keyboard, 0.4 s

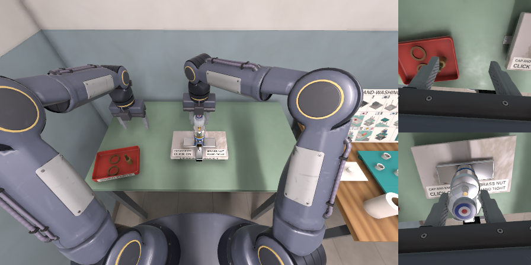R 0 482 433, 0 100 0, 100 0 -2, 47. L -256 509 432, 0 100 0, 100 0 -1, 76. Base. Head 0 52. Camera 690, 0 79 61, 100 0 0

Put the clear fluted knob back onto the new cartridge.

R> d2 f1 x9 L> d1
